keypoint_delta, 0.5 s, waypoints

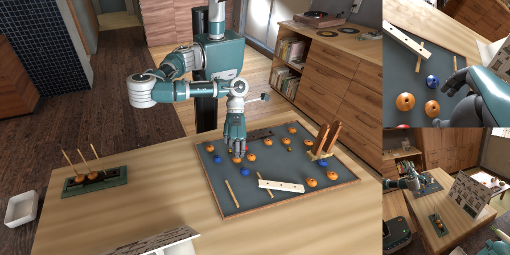R 140 575 557, 1 100 0, -11 0 -99, 46, tips 15 16 125, 24 77 126, 7 77 126, -10 40 65, -21 39 59. Base. Camera 1444, -4 64 77, 100 6 0

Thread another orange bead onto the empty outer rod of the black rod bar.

R498547496506500505494501497t500500500i500500500m500500500r500500500l500500500 B500500500
